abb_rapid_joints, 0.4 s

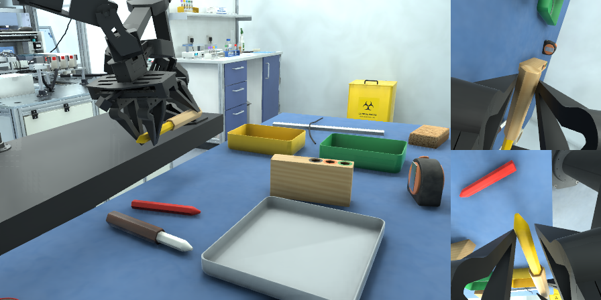R joints 46 13 94 8 58 -45, 362 -116 954, 9 27 -96, -100 6 -8, 24. L joints 74 28 89 -71 63 14, 368 24 966, 88 -2 -47, 47 -7 88, 22. Camera 731 -636 1123, -39 87 -30, 92 40 -2
T_ROB_R: MoveAbsJ [46.4,13.0,94.5,8.4,57.6,-44.6], vmax, fine, tool0;
T_ROB_R: g_MoveTo 23.7;
T_ROB_L: MoveAbsJ [73.8,27.8,89.2,-70.5,63.1,14.4], vmax, fine, tool0;
T_ROB_L: g_MoveTo 21.6;

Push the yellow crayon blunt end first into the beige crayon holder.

T_ROB_R: MoveAbsJ [46.4,13.0,94.5,8.6,57.8,-44.9], vmax, fine, tool0;
T_ROB_R: g_MoveTo 1.6;
T_ROB_L: MoveAbsJ [73.9,27.8,89.2,-70.5,63.1,14.4], vmax, fine, tool0;
T_ROB_L: g_MoveTo 11.6;
